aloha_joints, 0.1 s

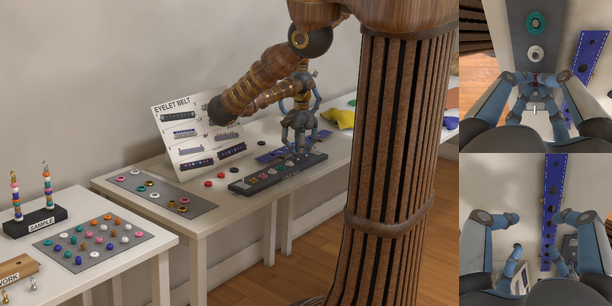R joints 72 103 -129 121 81 -50 -81, 494 -451 138, 0 0 -100, -62 79 0, 96, tips 0 -58 179, 58 0 178, 0 58 178, -58 0 178. L joints 0 49 -94 105 49 -97 -37, 350 -212 59, 0 0 -100, 78 62 0, 15, tips 0 18 178, 19 1 180, 0 -17 179, -18 0 180. Torso joints 480. Base. Camera -725 1727 942, 55 -75 -38, -81 -59 1
[0.001, 0.855, -1.643, 1.833, 0.856, -1.686, -0.654, 0.08, 0.000, 0.018, 0.178, 0.019, 0.001, 0.180, 0.000, -0.017, 0.179, -0.018, 0.000, 0.180, 1.251, 1.800, -2.251, 2.103, 1.418, -0.873, -1.411, 0.49, 0.000, -0.058, 0.179, 0.058, 0.000, 0.178, 0.000, 0.058, 0.178, -0.058, 0.000, 0.178, 0.480, 0.000, 0.000, 0.000]

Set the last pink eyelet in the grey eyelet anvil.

[0.001, 0.855, -1.643, 1.833, 0.857, -1.686, -0.654, 0.00, 0.000, 0.013, 0.176, 0.009, 0.000, 0.175, -0.002, -0.012, 0.177, -0.009, 0.001, 0.175, 1.251, 1.800, -2.251, 2.103, 1.418, -0.873, -1.411, 0.49, 0.000, -0.057, 0.179, 0.058, 0.000, 0.178, 0.000, 0.058, 0.178, -0.058, 0.000, 0.178, 0.480, 0.000, 0.000, 0.000]
